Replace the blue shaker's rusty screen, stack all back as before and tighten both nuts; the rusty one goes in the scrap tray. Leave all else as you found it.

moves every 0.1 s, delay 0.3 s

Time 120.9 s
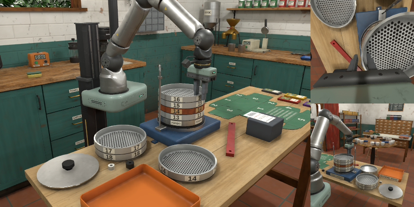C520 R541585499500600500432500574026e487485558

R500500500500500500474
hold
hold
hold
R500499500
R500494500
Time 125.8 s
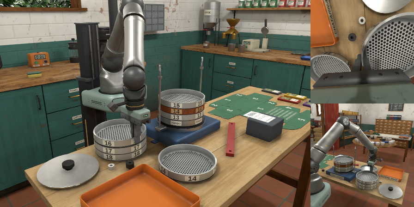C520 R478613457500600500432500574005e472496528

hold
R500501500500500500521
hold
hold
hold
R500496500
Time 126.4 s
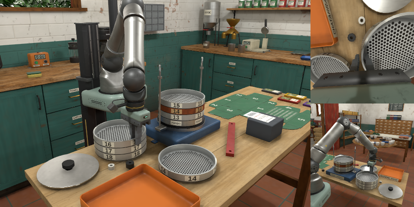C520 R478613458500600500432500574026e472497527

R500489500
R501476501
R502462501
R507449504
R512442508
R520441513
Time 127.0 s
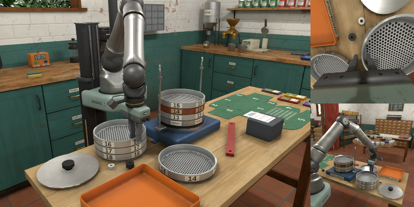C520 R478608458500600500432500574026e472494529

R527445518
R535452522
R541459527
R546468530
R550476533
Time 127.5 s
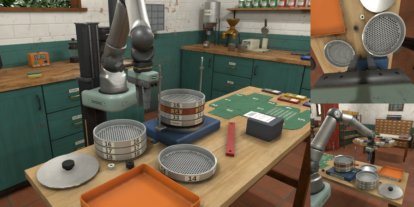C520 R487578463500600500432500574026e469483545

R553486534
R554495535
R553506535
R552518534
R545530529
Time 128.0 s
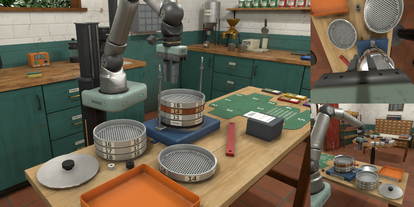C520 R513562480500600500432500574026e472478557

R535542523e520512497
R522548515
R509546506
R502537501
R500525499
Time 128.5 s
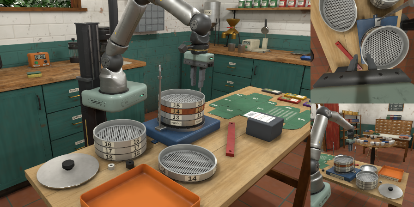C520 R539574497499600500432500574026e483483560

R499514500
R500505500
hold
R500500500
hold
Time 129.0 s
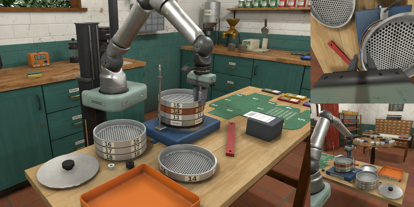C520 R541592499500600500432500574026e489488557

R500500500500500500474
hold
hold
hold
R500496500
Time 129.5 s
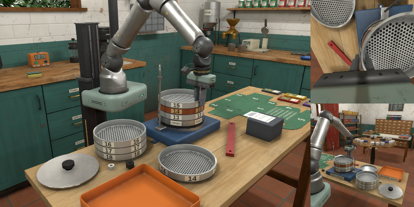C520 R541592499500600500432500574005e489488557

R500490500
R500478500
R499464500
R499450500
R500439500
R500434500
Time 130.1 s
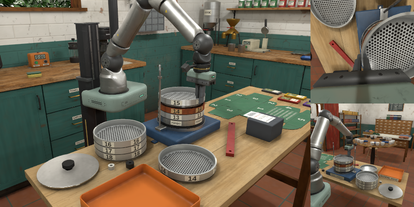C520 R541587498501600500432501574005e488486558

R500434500
R500441500
R500451500
R494464496
R483476490
